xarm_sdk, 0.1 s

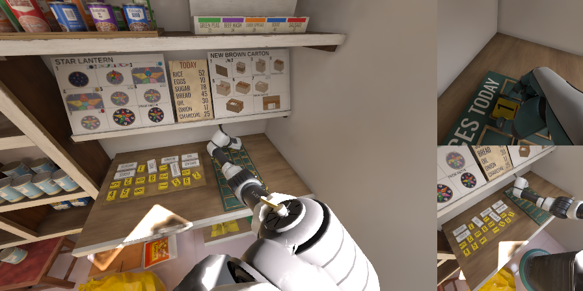R 503 -642 39, 39 -26 -88, -53 -85 2, 24, tips 15 20 124, 15 75 125, 6 45 64, -10 42 57, -22 41 52. Base. Head -45 40. Camera 53 -66 660, 54 -54 -65, -71 -71 0
arm.set_servo_cartesian([503.0, -642.4, 38.7, 178.8, -27.9, -31.4])
arm.set_gripper_position(215)
arm.move_thumb(15.4, 20.4, 124.2)
arm.move_index(14.7, 74.6, 125.4)
arm.move_middle(6.4, 44.6, 63.8)
arm.move_ring(-10.2, 41.6, 56.9)
arm.move_little(-21.7, 40.9, 51.7)
base.move(0.0, 0.0, 0.0)
head.move(-45.0, 40.1)

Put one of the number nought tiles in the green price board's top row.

arm.set_servo_cartesian([482.6, -630.1, 47.3, 178.8, -28.0, -31.4])
arm.set_gripper_position(206)
arm.move_thumb(15.3, 20.4, 124.2)
arm.move_index(14.7, 73.6, 125.4)
arm.move_middle(6.4, 42.6, 70.8)
arm.move_ring(-10.3, 41.0, 62.4)
arm.move_little(-21.6, 39.2, 56.2)
base.move(-0.1, 0.0, 0.0)
